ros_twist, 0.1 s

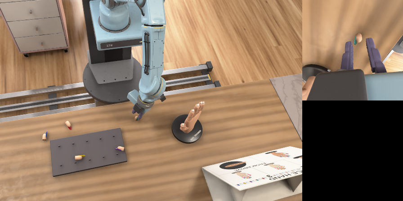R 630 6 53, 14 -23 -96, -86 -51 -1, 24. Base. Camera 1141 -174 1129, -46 20 -87, 23 97 10

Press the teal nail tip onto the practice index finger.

twist: {linear: {x: 0.005, y: 0.002, z: -0.080}, angular: {x: 0.00, y: 0.00, z: 0.00}}
gripper: {position: 0.024}
cmd_vel: {linear: {x: 0.000, y: 0.000}, angular: {z: 0.00}}
